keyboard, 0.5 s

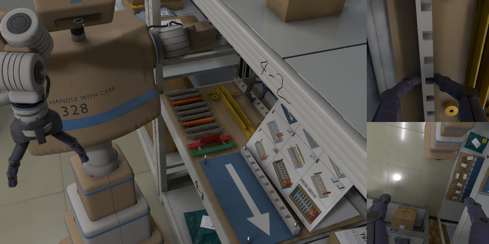R -276 593 565, 0 100 0, 88 0 47, 126, tips 0 -74 146, 0 74 147. L 314 1009 1375, 0 100 0, -94 0 -35, 14, tips 0 16 146, 0 -16 146. Base. Camera 1046, 0 64 77, 100 0 0

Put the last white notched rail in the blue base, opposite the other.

L> a36 r57 s16 e1 x14
